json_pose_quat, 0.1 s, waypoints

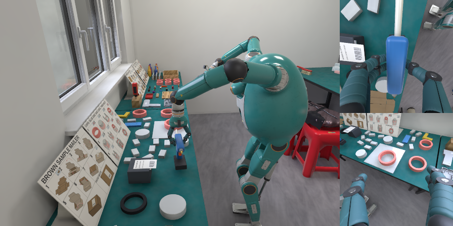R 394 -372 275, 65 45 -61, 57 -82 0, 126, tips 0 -75 146, 12 74 147, -12 74 147. L 480 366 180, -1 1 -100, -98 -21 1, 30, tips 0 23 145, 12 -24 147, -12 -24 147. Base. Camera 364 1362 761, 14 -91 -39, -99 -14 -4
{"right": {"position": [0.394, -0.372, 0.275], "rotation": [0.131, -0.857, -0.269, -0.419], "gripper": 0.126, "thumb": [0.000, -0.075, 0.146], "index": [0.012, 0.074, 0.147], "middle": [-0.012, 0.074, 0.147]}, "left": {"position": [0.480, 0.366, 0.180], "rotation": [0.000, 0.779, -0.627, -0.009], "gripper": 0.030, "thumb": [0.000, 0.023, 0.145], "index": [0.012, -0.024, 0.147], "middle": [-0.012, -0.024, 0.147]}, "base": [0.000, 0.000, 0.000]}

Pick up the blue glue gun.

{"right": {"position": [0.393, -0.372, 0.275], "rotation": [0.136, -0.855, -0.271, -0.420]}, "left": {"position": [0.484, 0.354, 0.190], "rotation": [0.004, 0.592, -0.806, -0.011], "gripper": 0.015, "thumb": [0.000, -0.003, 0.133], "index": [0.012, -0.003, 0.140], "middle": [-0.012, -0.003, 0.140]}}
